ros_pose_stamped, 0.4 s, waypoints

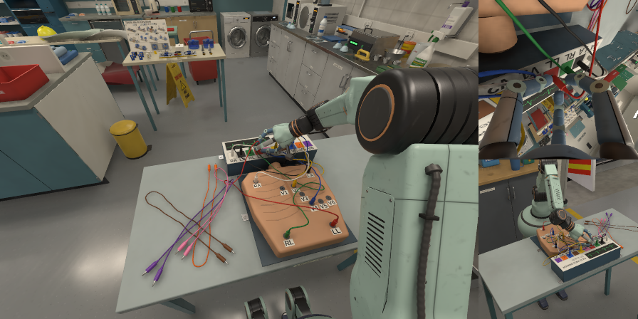R 560 -13 108, 36 61 -71, 35 61 71, 25, tips 0 -19 147, 18 11 147, -18 12 147. Base. Head -13 46. Camera 56 192 587, 68 -16 -72, -22 -97 0
pose: {position: {x: 0.5602, y: -0.0129, z: 0.1085}, orientation: {x: 0.239, y: 0.892, z: 0.370, w: 0.103}}
gripper: {position: 0.0251}
thumb: {thumb_x: 0.0000, thumb_y: -0.0192, thumb_z: 0.1467}
index: {index_x: 0.0182, index_y: 0.0110, index_z: 0.1469}
middle: {middle_x: -0.0177, middle_y: 0.0116, middle_z: 0.1467}
base: {forward: 0.0000, left: 0.0000, turn_left: 0.000}
head: {pan: -0.225, tilt: 0.799}

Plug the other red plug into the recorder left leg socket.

pose: {position: {x: 0.5617, y: -0.0109, z: 0.1135}, orientation: {x: 0.249, y: 0.930, z: 0.262, w: 0.073}}
gripper: {position: 0.0245}
thumb: {thumb_x: 0.0000, thumb_y: -0.0201, thumb_z: 0.1470}
index: {index_x: 0.0172, index_y: 0.0110, index_z: 0.1469}
middle: {middle_x: -0.0177, middle_y: 0.0106, middle_z: 0.1467}
base: {forward: -0.0001, left: 0.0000, turn_left: 0.000}
head: {pan: -0.223, tilt: 0.799}
